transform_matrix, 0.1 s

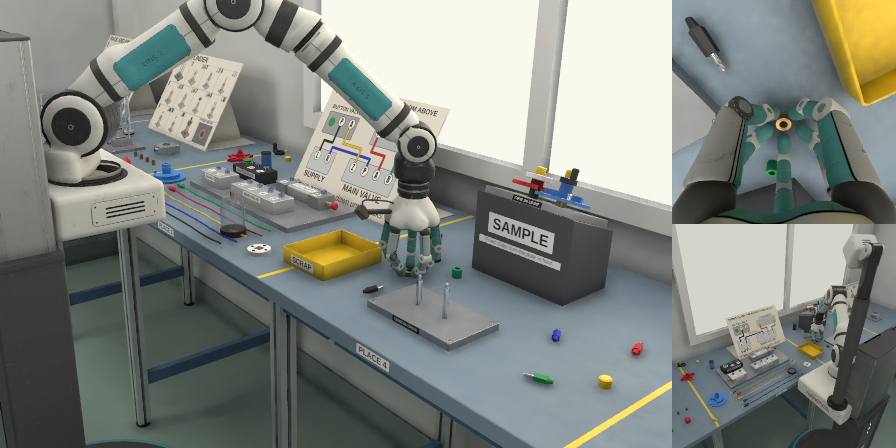R 554 -356 17, 0 0 -100, 99 13 0, 30, tips 0 -23 145, 21 -7 145, 13 18 145, -14 19 145, -21 -7 145. Base. Camera -376 -1332 590, 57 75 -34, 80 -60 1
matrix: -0.125 0.992 -0.002 0.554 0.992 0.125 0.001 -0.356 0.002 -0.002 -1.000 0.017; gripper: 0.030; thumb: 0.000 -0.023 0.145; index: 0.021 -0.007 0.145; middle: 0.013 0.018 0.145; ring: -0.014 0.019 0.145; little: -0.021 -0.007 0.145
base: 0.000 0.000 0.000

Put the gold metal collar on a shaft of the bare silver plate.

matrix: -0.126 0.992 0.000 0.554 0.992 0.126 0.000 -0.355 0.000 0.000 -1.000 0.015; gripper: 0.024; thumb: 0.000 -0.020 0.144; index: 0.016 -0.005 0.143; middle: 0.010 0.014 0.143; ring: -0.011 0.015 0.143; little: -0.016 -0.005 0.143
